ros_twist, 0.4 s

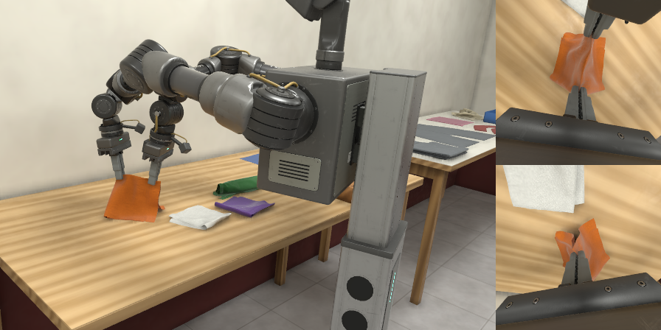R 524 51 910, 18 5 -98, -24 97 0, 2. L 626 77 911, -18 -4 -98, -24 97 0, 3. Base. Camera -280 1061 1346, 42 -86 -28, -89 -46 7

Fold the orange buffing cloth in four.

right_twist: {linear: {x: 0.001, y: -0.001, z: 0.087}, angular: {x: 0.00, y: 0.00, z: 0.00}}
right_gripper: {position: 0.000}
left_twist: {linear: {x: 0.001, y: 0.000, z: 0.085}, angular: {x: 0.00, y: 0.00, z: 0.00}}
left_gripper: {position: 0.001}
cmd_vel: {linear: {x: 0.000, y: 0.000}, angular: {z: 0.000}}
